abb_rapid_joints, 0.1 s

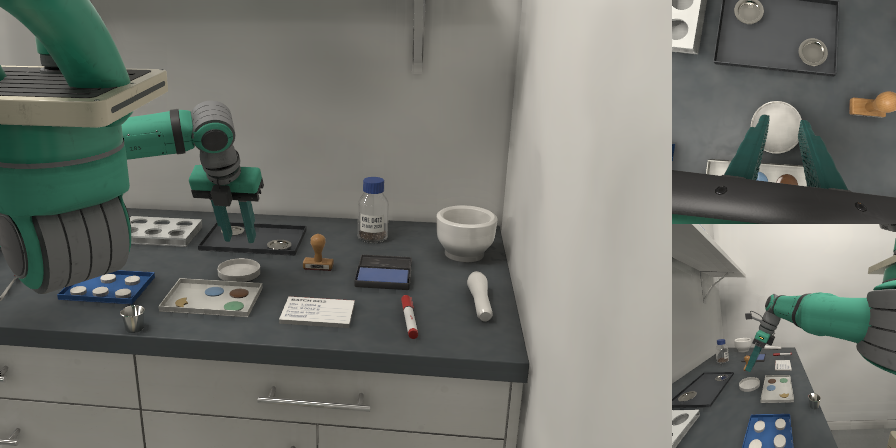R joints -51 87 86 122 -67 -85 112, 644 -43 91, 41 -3 -91, -5 -100 1, 38. Camera -668 -412 644, 92 12 -37, 13 -99 0
MoveAbsJ [-51.1,86.6,86.3,121.7,-66.6,-85.1,112.5], vmax, fine, tool0;
g_MoveTo 38.1;

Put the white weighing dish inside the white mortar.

MoveAbsJ [-51.8,85.8,87.4,120.3,-65.1,-83.8,114.3], vmax, fine, tool0;
